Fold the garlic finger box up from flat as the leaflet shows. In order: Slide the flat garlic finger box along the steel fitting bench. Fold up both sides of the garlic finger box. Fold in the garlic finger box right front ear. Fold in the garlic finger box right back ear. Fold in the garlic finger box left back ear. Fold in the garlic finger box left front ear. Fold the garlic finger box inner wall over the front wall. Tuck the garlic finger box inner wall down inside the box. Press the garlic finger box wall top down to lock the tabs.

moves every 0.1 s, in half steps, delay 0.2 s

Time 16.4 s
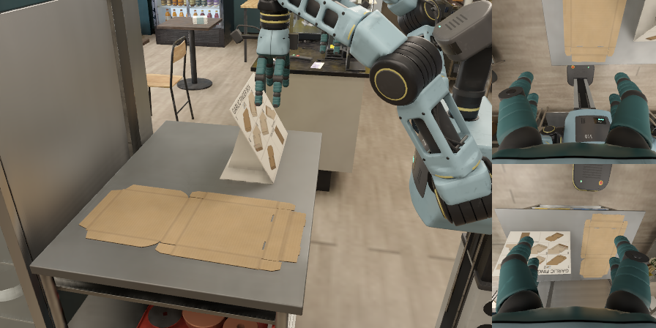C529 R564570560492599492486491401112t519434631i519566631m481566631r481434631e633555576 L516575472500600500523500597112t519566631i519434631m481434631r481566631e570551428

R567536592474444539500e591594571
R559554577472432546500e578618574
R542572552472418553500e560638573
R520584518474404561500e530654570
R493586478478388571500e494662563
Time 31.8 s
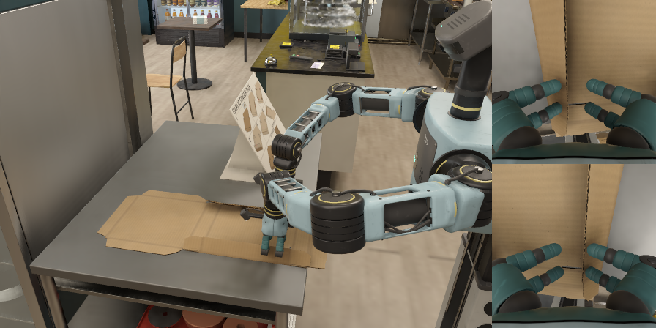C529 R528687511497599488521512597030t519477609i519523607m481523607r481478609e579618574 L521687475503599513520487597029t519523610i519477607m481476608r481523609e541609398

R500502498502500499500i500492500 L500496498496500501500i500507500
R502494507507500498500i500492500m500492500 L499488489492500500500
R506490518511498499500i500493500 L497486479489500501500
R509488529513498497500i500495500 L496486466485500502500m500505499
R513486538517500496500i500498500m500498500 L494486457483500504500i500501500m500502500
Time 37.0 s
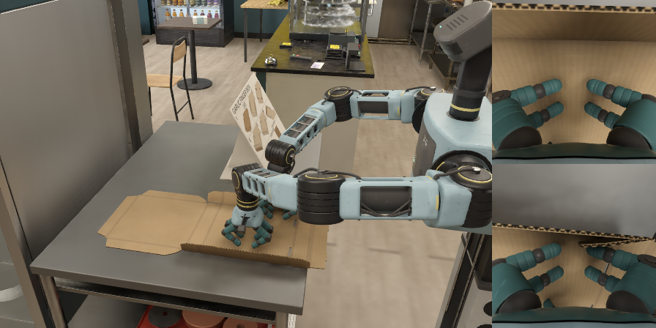C529 R526691515500600499599500488029t519477609i519522609m481522609r481478609e577620570 L502692485500600500402500520028t519522609i519478609m481478609r481522609e538612422

R512462470500492500500
R518438461500484500500
R515424467500486502500
R479426495495510513500
R436438525492542525500
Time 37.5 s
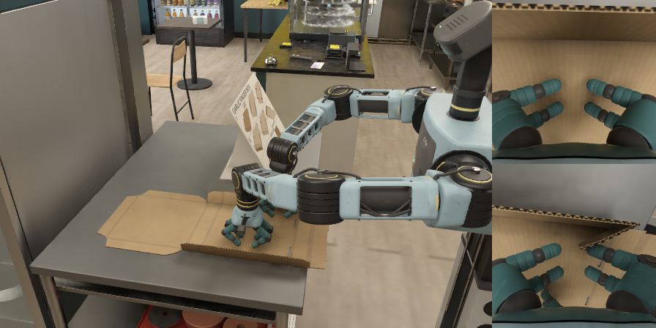C529 R527684511500600500600500493029t519477609i519522609m481522609r481478609e576616569 L502692485500600500402500520029t519522609i519477609m481478609r481522609e538612422

R403454549487566534500
R386468559484578537500
R376476565483582541500 Lm500497502
R372482564483584543500
R372488566483586543500
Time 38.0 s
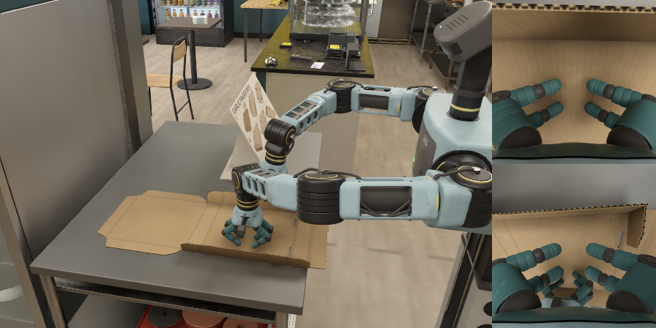C529 R513674517481598496591516461029t519477609i519522609m481522609r481478609e578614572 L502692485500600500402500520029t519522609i519477609m481478609r481522609e538612422

R372492566483586543500
R372498564485586544500 Li500497502
R377504561485580542500e477514455
R389516554490558532500e471516443
R408530547495534521500
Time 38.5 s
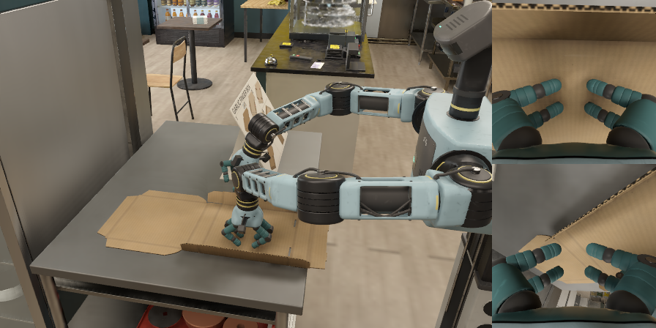C529 R486672530455589505547528417029t519477609i519522609m481522609r481478609e575616567 L502692485500600500402500520029t519522609i519477609m481478609r481522609e538612422

R439558530
R465582509500504506500 Lr500504502
R481576470510488502500
R487554437517474496500
R498530419520462485500
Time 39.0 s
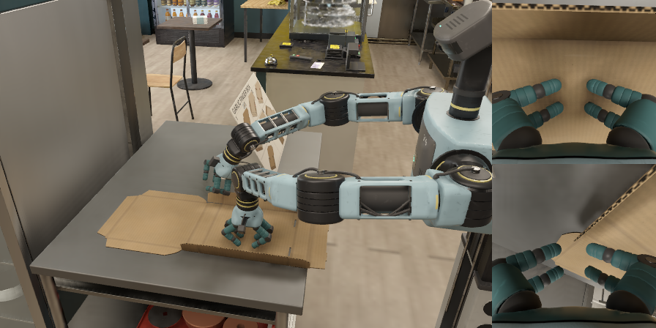C529 R471681537447584511527529408029t519477609i519522609m481522609r481478609e571622556 L502692485500600500402500520029t519522609i519477609m481478609r481522609e538612422

R511518418520456470500
R531514427517450459500
R549512436512448452500
R566514451509448449500
R577514466505450450500t500501500
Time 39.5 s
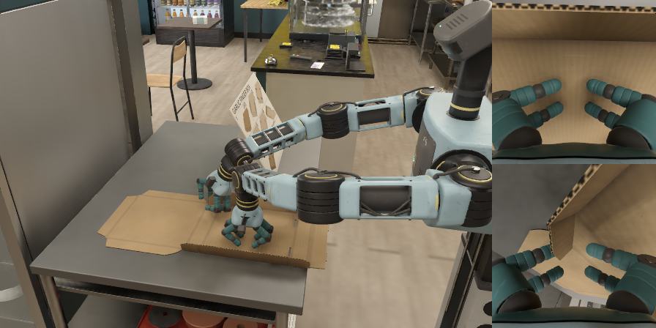C529 R473687523459591509555533423029t519477609i519522609m481522609r481478609e567622539 L502692485500600500402500520029t519522609i519477609m481478609r481523609e538612422

R580514485500450451500 Lm500496502
R580512504497450454500
R571508520499452463500
R563506529500456475500 Li500498502r500503502
R546502528500466485500 Lt500502502
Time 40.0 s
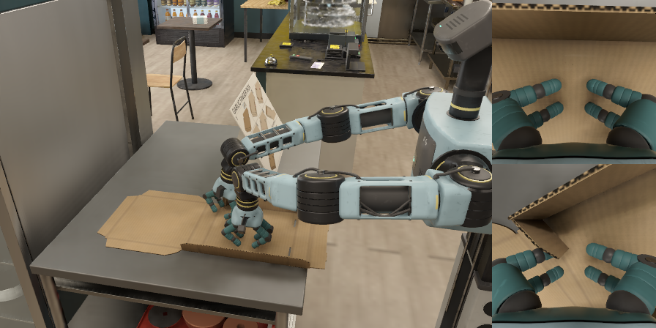C529 R487690518488599502585511449029t519478609i519522609m481522609r481478609e567622537 L502692485500600500402500520029t519522609i519477609m481477609r481523609e538612422

R533502525500476494500
R520500518499486496500
Lm500497502
hold
hold
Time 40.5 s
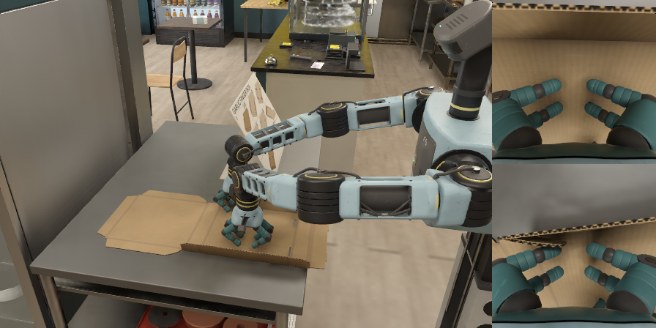C529 R495690522496600500594504467028t519478609i519522609m481522609r481478609e568623547 L502692485500600500402500520029t519522609i519477609m481477609r481523609e538612422

hold
R502500500
Lt500503501
hold
Lr500502501
Lt500502501m500498502
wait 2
R490482489500504500500 Lt500501501
R479462478500508502500
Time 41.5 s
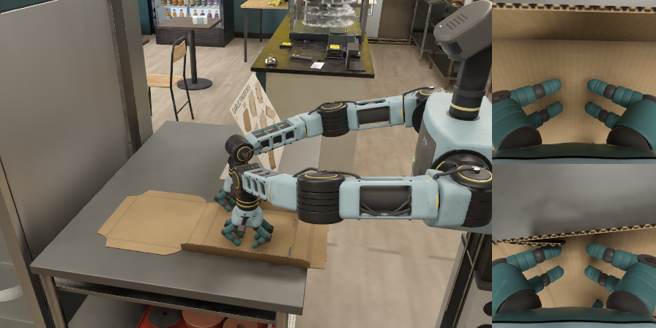C529 R495690522497600500595503468028t519478609i519522609m481522609r481478609e568623547 L502692485500600500402500520030t519523609i519477609m481477609r481523609e538612422

R470436472502514509500
R472422478503516511500i500500501
R503430503505504505500
R542450531507488496500 Lt500500501
R571474551508474485500
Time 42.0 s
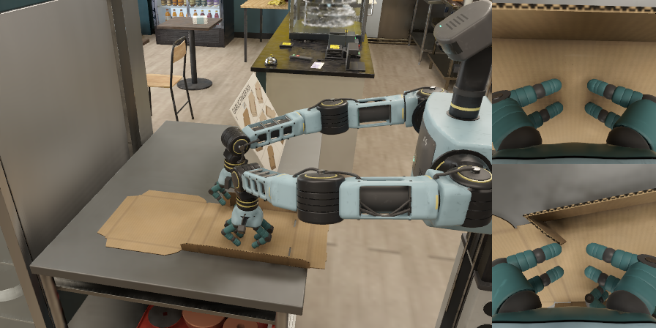C529 R491679519493600502592507462028t519478609i519522609m481522609r481478609e567618544 L502692485500600500402500520030t519523609i519477609m481477609r481523609e538612422

R585494561509468482500
R584512559506474483500
R576530550 Lr500501502
R553552534
R529568516 Lt500500501i500499502m500499502
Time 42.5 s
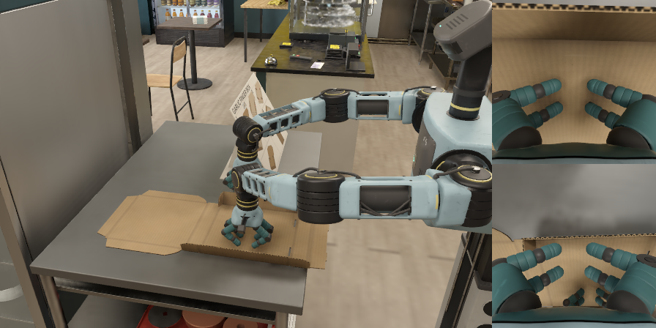C529 R505678529500600506597502477028t519478609i519522609m481522609r481478609e572617562 L502692485500600500402500520030t519523609i519477609m481477609r481523609e538612422

R509568488
R498558467 Lr500501501
R495544462
R495536470
R496530483 Lm500499501
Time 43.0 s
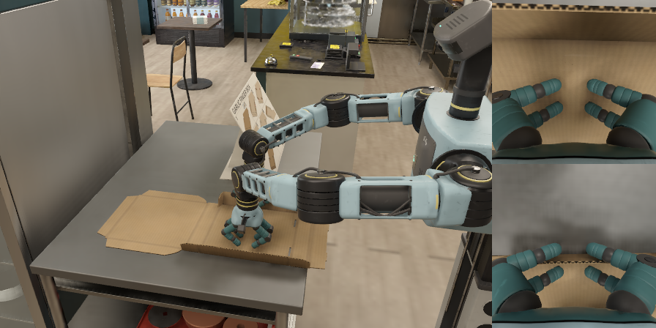C529 R508690528502600506598500478028t519478609i519522609m481522609r481478609e573623561 L502692485500600500402500520030t519523610i519477609m481477609r481523609e538612422

R498524491t500499500 Li500499501
Ri500500499 Lt500499500
R501516496 L500502498501498502500
Rm500501502r500499502 L489462495512476511500m500499501
Rm500501503r500498503 L473418491521450524500
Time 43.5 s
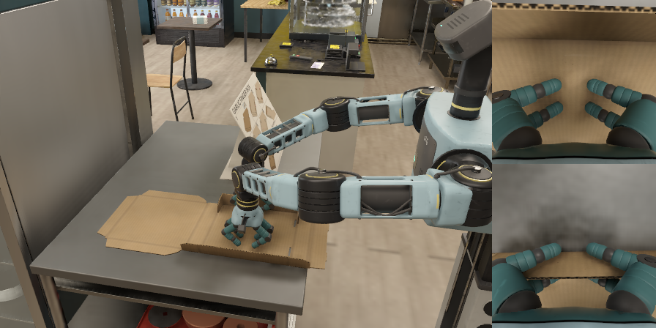C529 R507692526501600505598500478029t519477609i519522609m481522607r481478607e572624559 L502692485499600500402500520029t519523609i519477609m481477609r481523610e538612422

L444388484530428535500i500500499m500501500r500499500
Rm500501504r500498504 L417388479534418538500m500501499r500499499e507438440
Rt500501500 L387412473535416540500i500501499e508454459
Ri500500501m500502505r500497505 L367436472535414540500
L357464471537414540500
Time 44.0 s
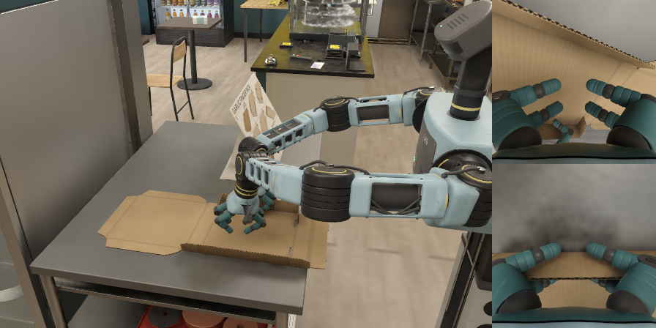C529 R507692526501600505598500478029t519477609i519523609m481522607r481478607e572624559 L490675482475596512406479474029t519522609i519477609m481477610r481523610e539601411

Rm500502505r500497505 L355488471535418540500
Rr500497505 L369516473526442529500
Rr500496505 L391540476514466518500
Rm500503505r500496505 L427570485
L463590499500496506500
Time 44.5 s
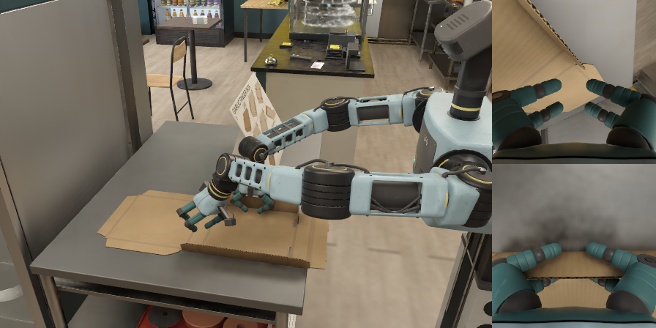C529 R507692526501600505598500478029t519478609i519523609m481522608r481479608e572624559 L463672478449585512435471430028t519522609i519477609m481478609r481523609e538604414

Rm500503505r500495505 L494580530492512506500
L514556557484526504500
Rt500499500m500503505r500495505 L530532570475538494500
Ri500500499 L541520566470546480500
Rr500494505 L557518552467550469500t500500499
